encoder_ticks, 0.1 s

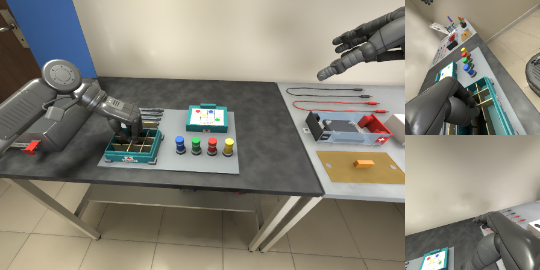R joints 114 68 -60 127 -111 83 -72, 498 -227 312, 50 55 -67, 81 -58 13, 96, tips 15 -12 123, 21 106 124, 4 106 125, -13 107 122, -28 104 102. L joints 83 47 -58 84 107 -83 -52, 547 206 51, -1 -4 -100, -7 100 -4, 0, tips 15 -38 124, 17 -50 125, 7 -45 63, -10 -42 56, -22 -41 51. Torso joints 158. Camera 184 0 437, 70 0 -71, 0 -100 0
3345,2819,1369,3497,785,2987,1223,96,15,-12,123,21,106,124,4,106,125,-13,107,122,-28,104,102,2992,2584,1393,3001,3261,1103,1457,0,15,-38,124,17,-50,125,7,-45,63,-10,-42,56,-22,-41,51,158

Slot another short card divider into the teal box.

3345,2819,1369,3497,785,2987,1224,96,15,-12,123,21,106,124,4,106,125,-13,107,122,-28,104,102,2981,2585,1392,3002,3257,1111,1451,0,17,-48,121,17,-47,123,7,-44,62,-11,-42,57,-21,-41,52,158
